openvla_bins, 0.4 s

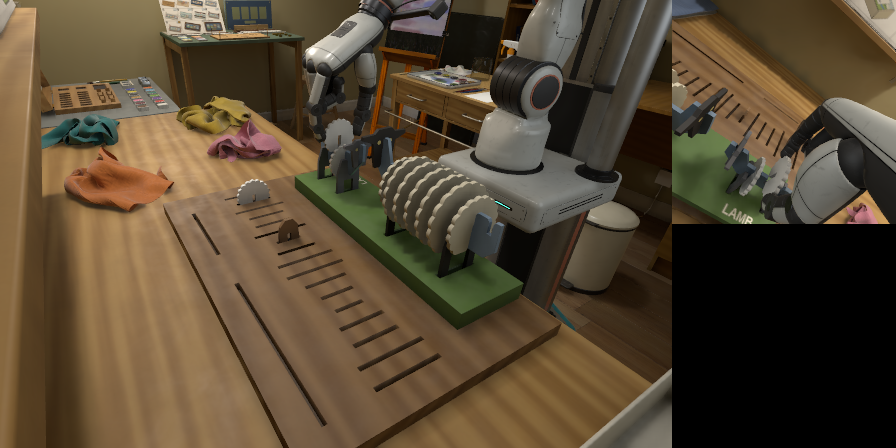R 5 -176 759, -4 85 52, -85 25 -47, 36, tips 21 27 177, 21 104 178, 9 64 89, -14 61 79, -31 59 72. Camera 405, 3 -85 -52

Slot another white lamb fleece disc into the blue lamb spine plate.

128 149 140 128 128 128 39 128 128 128 128 128 128 128 128 128 128 128 128 128 128 128
